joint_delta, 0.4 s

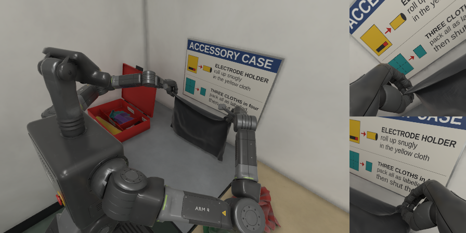R joints 67 50 -41 93 69 -52 32, 625 -220 1095, 31 50 -81, 91 7 40, 1, tips 16 43 122, 22 58 125, 4 59 125, -13 54 122, -27 56 109. L joints 94 41 -77 101 42 -70 61, 623 150 1094, 39 -3 -92, -92 5 -39, 0, tips 16 -43 122, 22 -56 125, 4 -56 124, -13 -52 122, -28 -54 109. Torso joints 275. Base. Camera -92 -469 1559, 64 54 -55, 67 -74 5

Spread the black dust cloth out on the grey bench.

R499476487454502496479499t501511495i499491496m500496498r500500500l500500500 L479485495458507522479500t501486494i499510496m500503499r500500500l500500500 B500500500
